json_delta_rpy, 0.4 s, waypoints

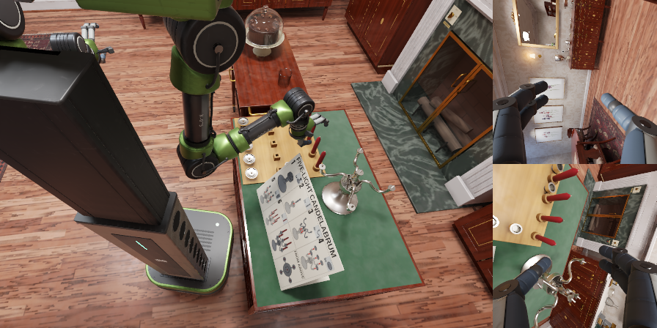R 295 -549 1076, 46 -60 -65, 51 -43 75, 72, tips 0 -45 145, 12 44 146, -12 44 146. L 501 326 1232, 95 24 -18, -17 -4 -98, 80, tips 0 49 146, 12 -48 147, -12 -48 147. Base. Camera -347 -345 1817, 53 5 -85, 12 -99 2

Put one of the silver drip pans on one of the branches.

{"right": {"position": {"x": 31.1, "y": 104.2, "z": -44.8}, "rotation": {"roll": 15.2, "pitch": 1.4, "yaw": -13.1}, "thumb": {"thumb_x": 0.0, "thumb_y": 0.3, "thumb_z": 0.0}, "index": {"index_x": 0.0, "index_y": 0.4, "index_z": 0.0}, "middle": {"middle_x": 0.0, "middle_y": 0.3, "middle_z": 0.0}}, "left": {"position": {"x": -0.1, "y": -0.1, "z": 0.1}, "rotation": {"roll": -0.1, "pitch": 0.0, "yaw": 0.0}, "thumb": {"thumb_x": 0.0, "thumb_y": 0.2, "thumb_z": 0.0}, "index": {"index_x": 0.0, "index_y": 0.0, "index_z": -0.4}, "middle": {"middle_x": 0.0, "middle_y": 0.0, "middle_z": -0.4}}, "base": {"forward": -0.2, "left": 0.0, "turn_left": 0.0}}
